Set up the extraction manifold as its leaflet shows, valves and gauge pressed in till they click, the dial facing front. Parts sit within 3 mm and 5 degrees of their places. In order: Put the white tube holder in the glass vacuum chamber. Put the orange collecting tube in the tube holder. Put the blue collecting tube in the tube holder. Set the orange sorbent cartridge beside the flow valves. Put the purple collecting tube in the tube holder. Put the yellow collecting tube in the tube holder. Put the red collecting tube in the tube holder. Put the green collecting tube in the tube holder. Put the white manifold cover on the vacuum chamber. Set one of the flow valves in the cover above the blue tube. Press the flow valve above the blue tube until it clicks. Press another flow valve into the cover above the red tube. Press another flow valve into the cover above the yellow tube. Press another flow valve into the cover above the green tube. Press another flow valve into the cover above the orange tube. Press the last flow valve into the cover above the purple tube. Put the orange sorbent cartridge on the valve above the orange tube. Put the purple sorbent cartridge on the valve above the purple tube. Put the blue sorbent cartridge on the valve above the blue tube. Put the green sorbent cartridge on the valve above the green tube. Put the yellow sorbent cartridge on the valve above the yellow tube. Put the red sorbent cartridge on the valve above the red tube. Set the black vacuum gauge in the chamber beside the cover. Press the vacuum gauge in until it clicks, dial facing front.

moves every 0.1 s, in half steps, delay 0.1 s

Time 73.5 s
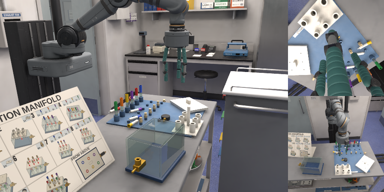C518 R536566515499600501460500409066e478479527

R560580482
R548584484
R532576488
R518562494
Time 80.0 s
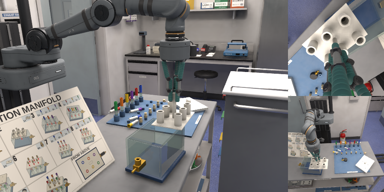C518 R525568458500600499458499409013e468493476

R434498439502512500500
R444500452500510500500
R458500466500506500500
R478498480
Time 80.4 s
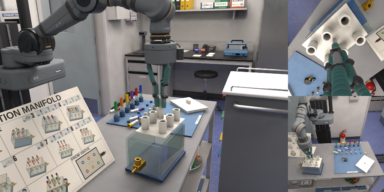C518 R513568446501600500451500413013e458483467

hold
R500500500
R500500502
hold
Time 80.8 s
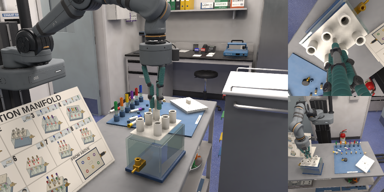C518 R509568443501600500450500414013e456481466

hold
R498508500
R498516502500498500500
R500518502
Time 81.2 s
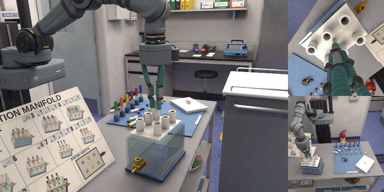C518 R509568443501600500450500413013e456481466

R500520500
R500542500
R500566500
R500580500
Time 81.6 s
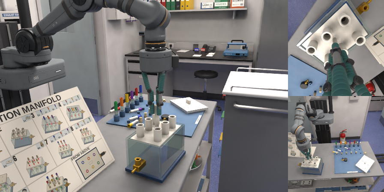C518 R509574443501600500451500413013e457483465

R500580498
R500574500
R500564500500498498500
R500544500
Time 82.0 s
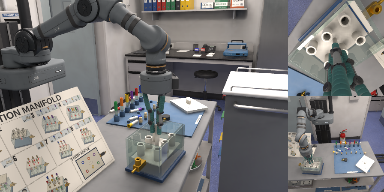C518 R509592443500600500451500413013e460492463

R500524500
R500508500
hold
hold
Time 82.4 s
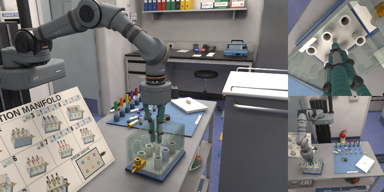C518 R509599443501600500451500413013e461495463

R500502500500500500513
hold
hold
hold
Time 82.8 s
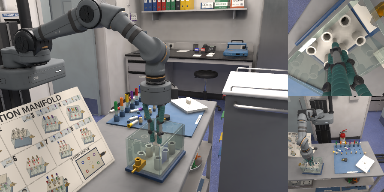C518 R509599443501600500451500413018e461495463

hold
hold
hold
hold
R500468500
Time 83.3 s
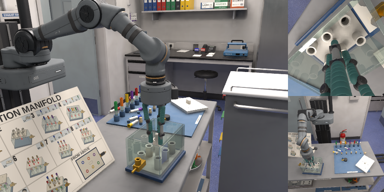C518 R509599443501600500451500413026e461495463

R498438504500500500506
R490430526
R480444550
R471470576
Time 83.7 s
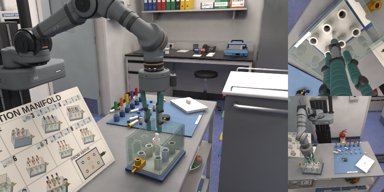C518 R508589445501600500451500413031e458487465

R465494596e478458546
R461504604
R459506602
R461506602
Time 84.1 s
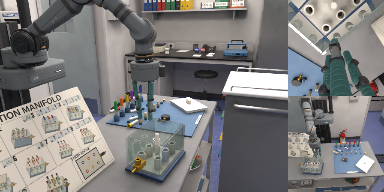C518 R500585467502600499451500413032e453477475

R461506604502500502500
R461506604
R461506604
R461504604
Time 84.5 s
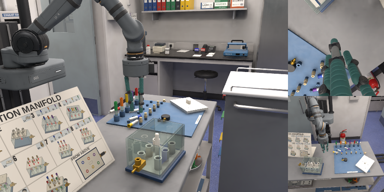C518 R492587490501600499451500413032e450471487

R461506602
R463506602
R461506602
R461504602502500502500
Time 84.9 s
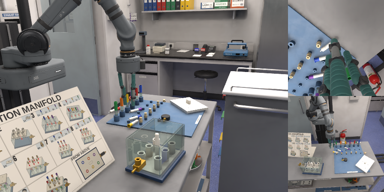C518 R484588510501600499451500413032e448468501

R461504604
R463506604
R463506600
R467506586
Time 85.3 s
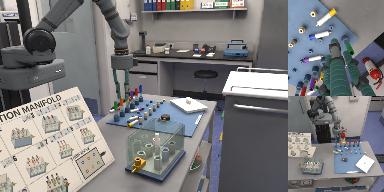C518 R475589535501600500451500413032e445467516

R473504568
R486502538
R496500512
hold
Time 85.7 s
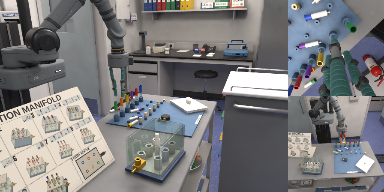C518 R470590547501600500451500413032e443467527

hold
hold
R504518500
R506536500
